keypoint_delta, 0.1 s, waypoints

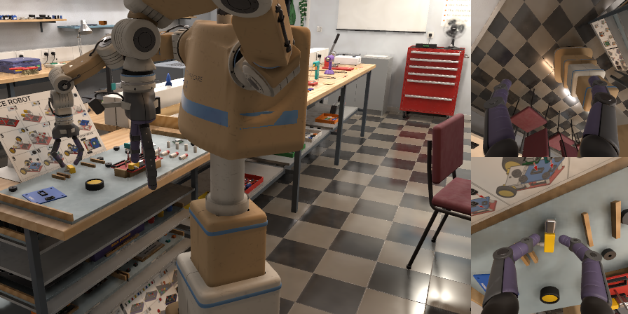R -598 545 1537, 0 100 0, 78 0 63, 31, tips 0 -24 146, 0 23 147. L -169 288 787, 0 100 0, -40 0 92, 126, tips 0 75 146, 0 -74 147. Base. Camera 588, 0 32 95, 100 -2 0

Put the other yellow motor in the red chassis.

R500512501495500496502500502t500500500i500500500 L501500500500500500500500500
